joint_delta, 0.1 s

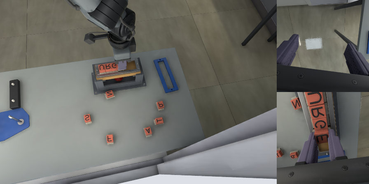R joints 47 73 -104 113 -39 -30 42, 230 -372 950, 0 0 -100, -97 26 0, 25. L joints 79 28 -94 93 -72 -13 -57, 506 92 1130, 11 -13 -99, -49 -87 6, 94. Torso joints 681. Base. Camera 564 -507 1536, -33 22 -92, 45 89 5

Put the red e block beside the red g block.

R492491498486512501493477 B500500500
